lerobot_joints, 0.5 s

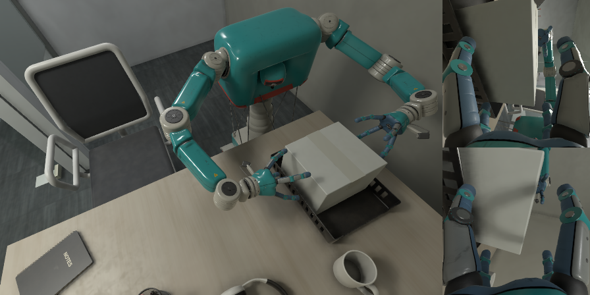R joints 74 66 -70 66 -10 72 123, 573 -247 157, 2 97 -25, 61 18 77, 126, tips 0 -73 123, 73 0 123, 0 73 123, -72 0 123. L joints 62 39 -36 76 -54 59 -27, 577 64 149, 4 -97 -23, 62 -16 77, 126, tips 0 73 123, 73 0 123, 0 -72 123, -73 0 123. Torso joints 286. Camera 821 -519 753, -59 17 -79, 41 90 -11
{"right_j1.pos": 73.8, "right_j2.pos": 65.9, "right_j3.pos": -70.5, "right_j4.pos": 66.0, "right_j5.pos": -9.9, "right_j6.pos": 71.7, "right_j7.pos": 123.1, "right_grip.pos": 100, "right_thumb_x.pos": 0.0, "right_thumb_y.pos": -72.7, "right_thumb_z.pos": 123.1, "right_index_x.pos": 72.9, "right_index_y.pos": 0.0, "right_index_z.pos": 123.0, "right_middle_x.pos": 0.0, "right_middle_y.pos": 73.2, "right_middle_z.pos": 122.8, "right_ring_x.pos": -72.3, "right_ring_y.pos": 0.0, "right_ring_z.pos": 123.3, "left_j1.pos": 61.7, "left_j2.pos": 39.5, "left_j3.pos": -36.5, "left_j4.pos": 75.5, "left_j5.pos": -54.2, "left_j6.pos": 59.0, "left_j7.pos": -27.2, "left_grip.pos": 100, "left_thumb_x.pos": 0.0, "left_thumb_y.pos": 72.8, "left_thumb_z.pos": 123.1, "left_index_x.pos": 72.6, "left_index_y.pos": 0.0, "left_index_z.pos": 123.0, "left_middle_x.pos": 0.0, "left_middle_y.pos": -72.3, "left_middle_z.pos": 123.3, "left_ring_x.pos": -72.8, "left_ring_y.pos": 0.0, "left_ring_z.pos": 123.1, "t1.pos": 285.8}

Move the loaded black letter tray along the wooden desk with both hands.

{"right_j1.pos": 65.9, "right_j2.pos": 53.8, "right_j3.pos": -67.3, "right_j4.pos": 44.9, "right_j5.pos": -0.7, "right_j6.pos": 87.6, "right_j7.pos": 118.4, "right_grip.pos": 100, "right_thumb_x.pos": 0.0, "right_thumb_y.pos": -72.6, "right_thumb_z.pos": 123.1, "right_index_x.pos": 72.6, "right_index_y.pos": 0.0, "right_index_z.pos": 123.1, "right_middle_x.pos": 0.0, "right_middle_y.pos": 72.8, "right_middle_z.pos": 122.6, "right_ring_x.pos": -72.6, "right_ring_y.pos": 0.0, "right_ring_z.pos": 123.3, "left_j1.pos": 54.2, "left_j2.pos": 31.2, "left_j3.pos": -29.9, "left_j4.pos": 61.7, "left_j5.pos": -43.9, "left_j6.pos": 67.3, "left_j7.pos": -40.8, "left_grip.pos": 100, "left_thumb_x.pos": 0.0, "left_thumb_y.pos": 72.7, "left_thumb_z.pos": 123.1, "left_index_x.pos": 72.9, "left_index_y.pos": 0.0, "left_index_z.pos": 122.9, "left_middle_x.pos": 0.0, "left_middle_y.pos": -72.8, "left_middle_z.pos": 123.1, "left_ring_x.pos": -72.8, "left_ring_y.pos": 0.0, "left_ring_z.pos": 123.1, "t1.pos": 285.8}
